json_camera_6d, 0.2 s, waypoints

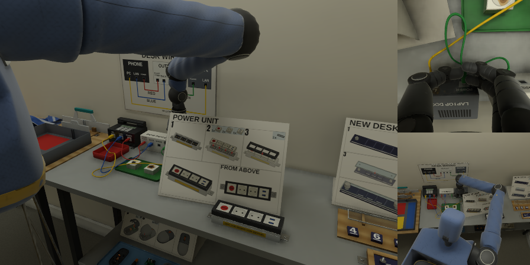R -76 92 1229, 2 92 40, -85 -19 49, 0, tips 0 -12 159, 15 5 160, -15 14 162. Base. Camera 593, 0 -92 -38
{"arm": {"position": [-0.076, 0.092, 1.229], "rotation": [-0.523, 0.352, -0.776, -0.852, -0.192, 0.487], "gripper": 0.000, "thumb": [0.000, -0.012, 0.159], "index": [0.015, 0.005, 0.160], "middle": [-0.015, 0.014, 0.162]}, "base": [0.000, 0.000, 0.000]}

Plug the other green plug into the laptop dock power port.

{"arm": {"position": [-0.074, 0.092, 1.229], "rotation": [-0.524, 0.353, -0.775, -0.851, -0.193, 0.488], "gripper": 0.001, "thumb": [0.000, 0.002, 0.150], "index": [0.015, -0.005, 0.153], "middle": [-0.015, 0.002, 0.154]}, "base": [0.000, 0.000, 0.000]}
